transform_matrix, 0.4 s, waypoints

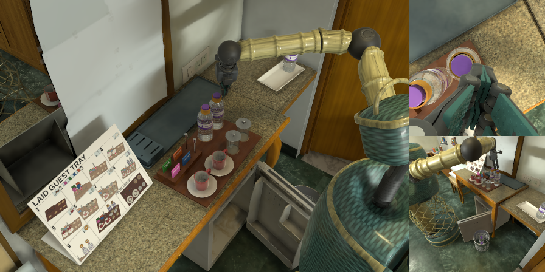R 829 -208 998, 21 -13 -97, -57 -82 -1, 0. Base. Camera -105 762 2178, 50 -46 -74, -68 -74 0
matrix: 0.796 -0.568 0.210 0.829 -0.552 -0.823 -0.133 -0.208 0.248 -0.010 -0.969 0.998; gripper: 0.000
base: 0.000 0.000 0.000

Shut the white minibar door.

matrix: 0.576 -0.770 0.275 0.811 -0.728 -0.636 -0.256 -0.225 0.372 -0.053 -0.927 1.007
base: 0.000 0.000 0.001
